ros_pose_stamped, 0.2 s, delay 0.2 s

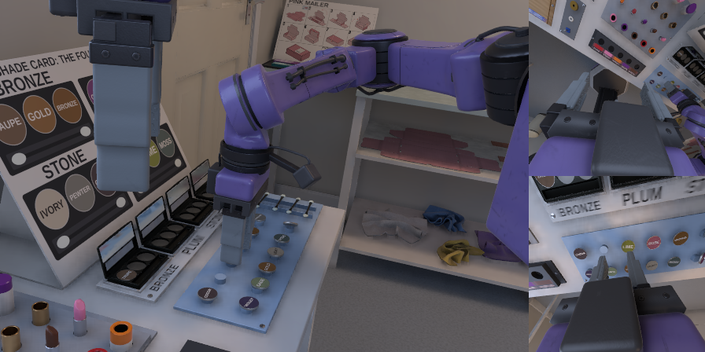R 401 -293 46, 1 -1 -100, -37 -93 0, 36. L 514 0 294, 0 0 -100, 0 -100 0, 94. Base. Camera 480 336 409, -16 -92 -37, -99 13 10
right_pose: {position: {x: 0.4006, y: -0.2935, z: 0.0463}, orientation: {x: 0.982, y: -0.190, z: 0.005, w: 0.002}}
right_gripper: {position: 0.0361}
left_pose: {position: {x: 0.5136, y: 0.0004, z: 0.2939}, orientation: {x: 1.000, y: 0.000, z: -0.001, w: 0.000}}
left_gripper: {position: 0.0940}
base: {forward: 0.0000, left: 0.0000, turn_left: 0.000}

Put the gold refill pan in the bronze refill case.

right_pose: {position: {x: 0.3532, y: -0.2985, z: 0.0355}, orientation: {x: 0.982, y: -0.187, z: 0.001, w: 0.000}}
left_pose: {position: {x: 0.5134, y: 0.0002, z: 0.2940}, orientation: {x: 1.000, y: 0.000, z: 0.000, w: 0.000}}
base: {forward: 0.0001, left: 0.0000, turn_left: 0.000}
